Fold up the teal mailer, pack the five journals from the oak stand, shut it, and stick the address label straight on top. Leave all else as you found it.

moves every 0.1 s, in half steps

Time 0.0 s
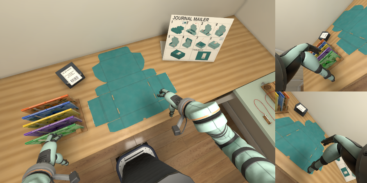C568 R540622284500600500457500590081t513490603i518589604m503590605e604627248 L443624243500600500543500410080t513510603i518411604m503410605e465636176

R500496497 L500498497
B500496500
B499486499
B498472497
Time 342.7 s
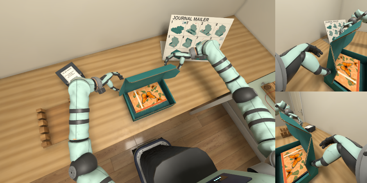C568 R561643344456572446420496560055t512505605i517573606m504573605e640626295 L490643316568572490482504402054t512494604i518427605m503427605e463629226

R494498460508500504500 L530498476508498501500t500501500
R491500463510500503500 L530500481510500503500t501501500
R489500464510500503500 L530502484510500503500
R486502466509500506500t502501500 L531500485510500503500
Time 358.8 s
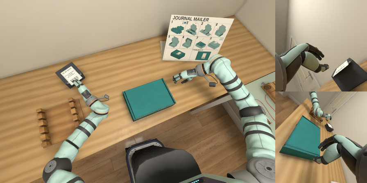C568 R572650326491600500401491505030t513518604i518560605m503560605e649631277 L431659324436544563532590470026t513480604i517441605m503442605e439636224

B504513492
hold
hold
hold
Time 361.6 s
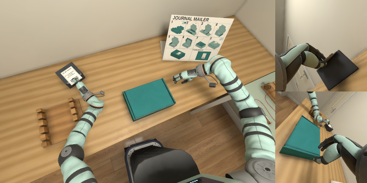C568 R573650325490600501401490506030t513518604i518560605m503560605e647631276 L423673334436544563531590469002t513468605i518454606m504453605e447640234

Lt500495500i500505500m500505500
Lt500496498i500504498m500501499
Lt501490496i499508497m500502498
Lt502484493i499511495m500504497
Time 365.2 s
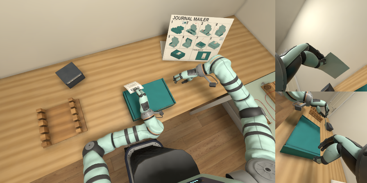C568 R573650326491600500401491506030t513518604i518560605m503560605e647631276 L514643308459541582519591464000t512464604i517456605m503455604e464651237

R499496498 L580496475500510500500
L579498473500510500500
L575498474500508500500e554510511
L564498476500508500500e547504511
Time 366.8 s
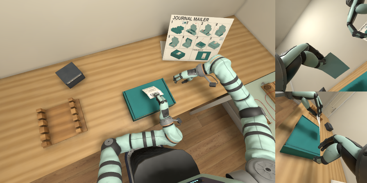C568 R573650326491600500401491506030t513518604i518560605m503560605e647631276 L537643301466541585515591462000t512464604i516456605m503455604e483655240

R476502497500498497500 L497510500502500499500
R452506498501496494500 L496526501
R434510500500494493500 L495538503502500499500
R420514498500494493500 L495542503503498498500
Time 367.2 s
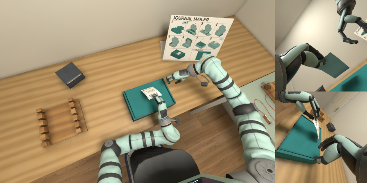C568 R562652326496600500400496502030t513518604i518560605m503560605e640631280 L537650302466540585516592463000t512464604i516456605m503455604e482657238

R414516497500494493500 L497544502e503508490
R418518495501494494500 L497544500e504506492
R421524490502494496500 L500542493495500496500e505512487
R425532484502496496500 L504540488488500494500
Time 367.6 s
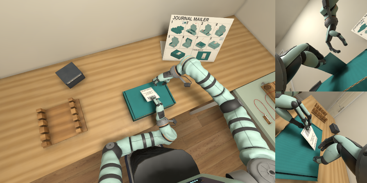C568 R544658325500600499400500497030t513518604i518560605m503560605e625633285 L537660302466542584518591462000t512464604i516456605m503455604e484659235

R431540478 L504538485483500493500
R435544475 L502534486480500492500
R447538477 L502528489480500492500
R460530482 L503520493481500494500
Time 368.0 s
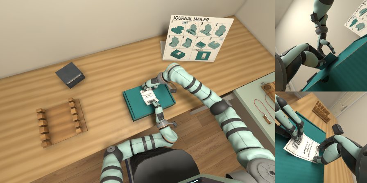C568 R531668320501600500400501497030t513518604i518560605m503561605e614638285 L537668300469556577523583449000t512464604i516456605m503455604e485663231

R477520489 L501510494
R494512495
R500510497
R500510497 L500496497
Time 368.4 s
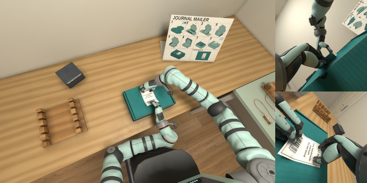C568 R529671319500600500400500497030t513518604i518560605m503560605e612640284 L537669299469558575524581447000t512464604i516456605m503455604e485663230

R500512497
R502518499i500501501
R502518499m500501501
hold
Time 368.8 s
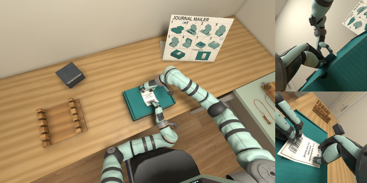C568 R529671319500600500400500497030t512517604i518559605m503560605e612640283 L538670299469558575524581447000t512464604i516456605m503455604e485663231

Ri500502501
hold
Rt500501500i500503501 Lt501490496i501510496m501503499
Rt500502500 L500494500t500497499i500503499m500501500
Lt500501500i499499500m500499500
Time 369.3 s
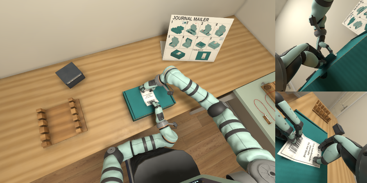C568 R529671319500600500400500497030t512517604i518559605m503560605e612640283 L537669299469558575524581447000t512465604i517456605m503455605e485663231

Ri500504501 L498492501t500501500i499499500
L498492501t500502500i499498500m500498500
Rm500502501 L498492501t500502500i500497500m500497500
Rt501502500 L499492498t500506500i500493500m500494500
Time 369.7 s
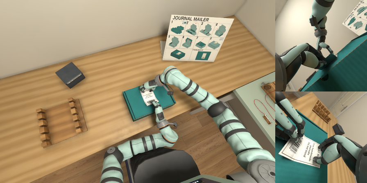C568 R529671319500600500400500497030t512517604i518559605m503560605e612640283 L537668300469558575524581447002t512468604i516454605m503453605e485663231

Ri500505500 L499494496t501508500i501493500m500494500
L503494493t501508499
L505494489t501506499i501497500m500497501
L504494485i501498500e502500499
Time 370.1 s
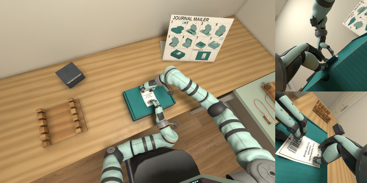C568 R529671319500600500400500497031t513517604i518561605m504560605e612640284 L537668299469558575524581447017t512477604i517447605m503447605e485663231

L507492483i501499500
Rt500503501 L509490481499500498500t500500499
Ri500503501 L509490479
L510490476t500499500
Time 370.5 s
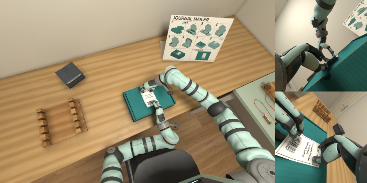C568 R529671319501600500400501497031t515518605i518562605m504560605e612640284 L538667297469558575524581447018t513478604i517446605m503446605e486664230

Rt498503500 L506494481t500498500
Ri500501501 L504496488t500498501
Ri500500501 L504496488
Rt498502499 L504494488
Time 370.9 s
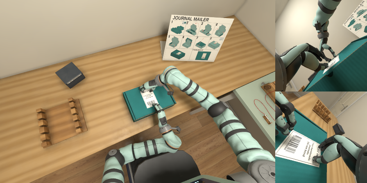C568 R530671319500600500400500497031t514518605i517563606m503561606e612640284 L540667293469559575524581447017t513476604i517446605m503446605e487665228

Ri501500500
Rt497502499i501500500m500501500 L499498498
Ri501499500
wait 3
Rt496503500i500498500
L500500503
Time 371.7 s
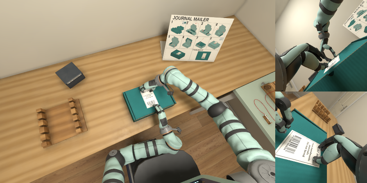C568 R529671319499600500400499498031t514518604i518562606m504561605e612640283 L540666292469559575524581447016t513475605i517446605m503446605e487665227

hold
hold
hold
R502514499i501497500 L484474492t499505500i500494500m500494500
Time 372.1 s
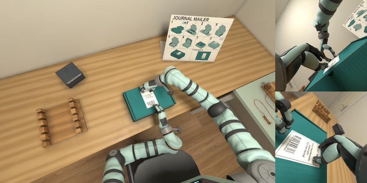C568 R529671319500600500400500498031t513518605i517562605m503561605e612640283 L540666292469559575524581447017t513476605i517446605m503446605e487665228

R502510499t496503499 L465450486t499511500i500489500m500489500e466494504
R502502499 L445444488499502498500t500516500i500484500m500484500e446490507
R502494499 L427446493497502500500t500517500i500483500m500485500e430486501
R502488499t501499500m499500500 L412460501496502501500m500488500e414478497
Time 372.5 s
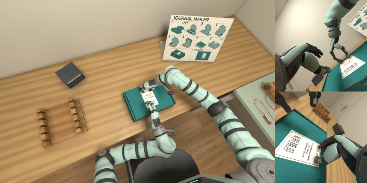C568 R529670320500600500400500497028t510521604i518560606m503562606e612640284 L527655290471561574524580444051t513492605i518428605m503429605e476664228

R503484493t502498501m500499500 L405472508494504499500e404468492
R507488478t503498501i499501500 L402478511492504499500e399460486
R512492465e517512490 L402482511492504499500e400452483
R514496458 L403482512494504499500e401444477
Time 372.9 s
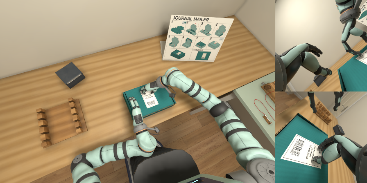C568 R531668314500600500400501497029t513518605i518560606m503561606e615640283 L505651292475565572523576439059t513497605i518425605m503425605e454655225

R515498460500498500500 L404482514494504499500e404434472
R510508473 L404480514492504499500e408424467
R505518487 L408480512492504499500e415416463
R503516493 L421484510494504499500e433424464
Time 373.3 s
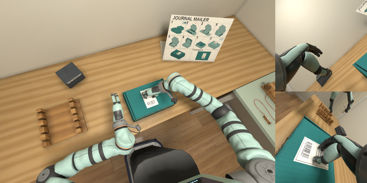C568 R533671310500600500400500497030t513518605i517560606m503561605e619643280 L484647295479569569521572434059t513497605i518425605m503424605e433638217

R500510497 L439488507497502500500e455440471
L468492503497500500500
hold
R503498498i501502500
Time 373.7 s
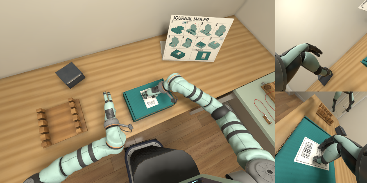C568 R533671310500600500400500497029t513518605i517560605m503560605e619644280 L478646296480571568521571432059t513497605i518425605m503424605e427630213

R504490495
R507486483m500501500
R512486469 L500496497
R515488462i500499500
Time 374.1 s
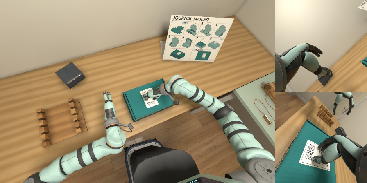C568 R535669305500600501400500497030t513518605i518561605m503561605e622643280 L478646296480571568521571432059t513497605i518425605m503424605e427630213

R515492462
R511504475
R505516489
R502518496
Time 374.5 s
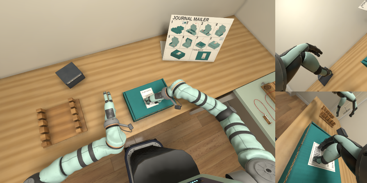C568 R537671301501600500400501497030t513518605i518560605m503561605e625645278 L478646296479571568521571432059t513497605i518425605m503424605e427630213

R500514497
hold
Rm500500501
R502508499499500498500
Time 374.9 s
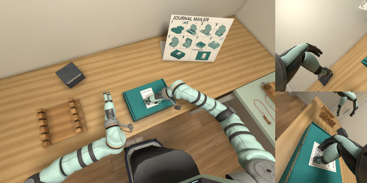C568 R537671301500600500400500497030t512518605i518560605m503560605e625645278 L478646296479571568521571433059t513497605i518425605m503424605e427630213

Ri500501501
hold
Rt500500499
Ri500502500
Ri500503500m501501501
hold
L504496499
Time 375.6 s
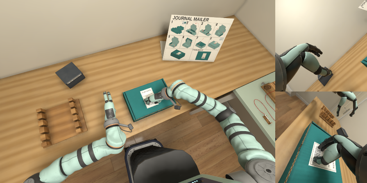C568 R536671301500600500400500497029t513518604i518559605m503560605e625645278 L478646296479571568521571433059t513497605i518425605m503424605e427630213

Rm501502501
Rt500500501i500504501
hold
Rm500502502
R502496499t500493500i500511500m500509501
R502476499t500486499i499518499m500516501
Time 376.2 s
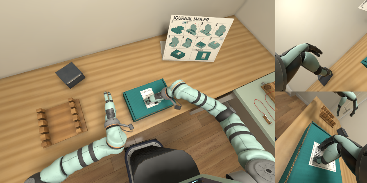C568 R537671301500600500400500497033t512517605i518563606m504562605e625645278 L478646296479571568521571432059t513497605i518425605m503424605e427630213

R503444500t500483500i500519499m500524500
R506416501t500482500i500515500e501458526
R523414511501504504500t500484499i500511500m500515499
R548434530500510507500t500488498
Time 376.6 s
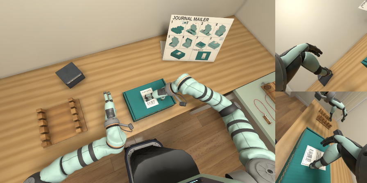C568 R539656302499600500400499498077t512496605i518585605m504586606e627637282 L478646296480571568521571433059t513497605i518425605m503424605e427630213

R570454543500512510500i500504499m500504500
R580468551501514512500 L502498499
R583474554501514512500e553498475
R580476554501514512500
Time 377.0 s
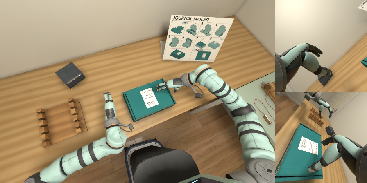C568 R555648314491600501401491508081t512489603i518588605m504590606e640634279 L478646296479571568521571432059t513497605i518425605m503424605e427630213

R579478552503514510500
R580478551503514510500
R572478547503514510500
R559482539501512509500
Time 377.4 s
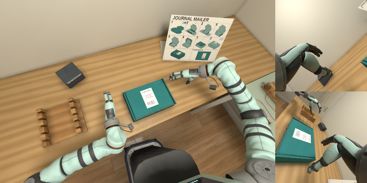C568 R572643326482598504403482518081t512489603i518588605m504590606e649632274 L478646296479571568521571432059t513497605i518425605m503424605e427630213

R540488525501508504500
R516492508
hold
R499498498
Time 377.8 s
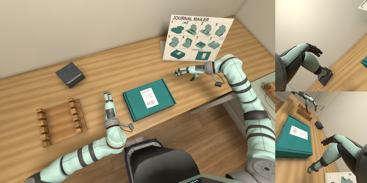C568 R577642329480598505405480522081t512489603i518588605m504590606e651631273 L478646296479571568521571432059t513497605i518425605m503424605e427630213

hold
hold
hold
hold
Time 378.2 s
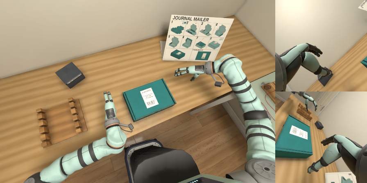C568 R577642329480598505405480522081t512489603i518588605m504590606e651631273 L478646296479571568521571432059t513497605i518425605m503424605e427630213

hold
hold
hold
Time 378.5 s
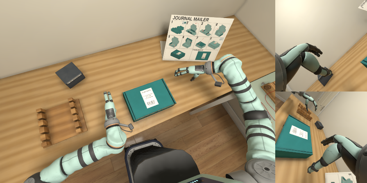C568 R577642329480598505405480522081t512489603i518588605m504590606e651631273 L478646296479571568521571432059t513497605i518425605m503424605e427630213

hold
hold
hold
hold
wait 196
done
